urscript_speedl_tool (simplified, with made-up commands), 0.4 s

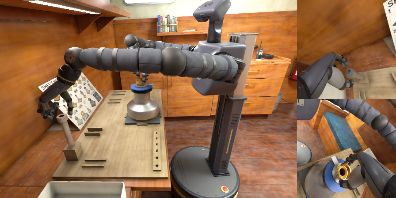R -52 266 814, -7 100 -6, 47 -2 -88, 53, tips 15 11 124, 23 79 125, 6 80 125, -10 42 56, -22 41 51. L -344 282 493, 1 100 -1, 95 0 31, 50, tips 15 -14 125, 23 -79 125, 6 -79 125, -10 -41 66, -21 -40 59. Base. Camera 510, -2 43 90, 100 4 0

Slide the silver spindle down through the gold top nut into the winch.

right: speedl(in_tool([0.002, 0.001, 0.013, -0.01, -0.01, 0.00]), a=5)
right: rq_move(153)
right: set_thumb([0.000, 0.000, 0.000])
right: set_index([0.000, 0.000, 0.000])
right: set_middle([0.000, 0.000, 0.000])
right: set_ring([0.000, 0.000, 0.000])
right: set_little([0.000, 0.000, 0.000])
left: speedl(in_tool([0.000, -0.001, 0.024, 0.00, 0.00, 0.00]), a=5)
left: rq_move(154)
left: set_thumb([0.000, -0.013, 0.000])
left: set_index([0.000, 0.017, 0.000])
left: set_middle([0.000, 0.014, 0.000])
left: set_ring([0.000, 0.000, 0.000])
left: set_little([0.000, 0.000, 0.000])
set_base([0.000, 0.000, 0.000])
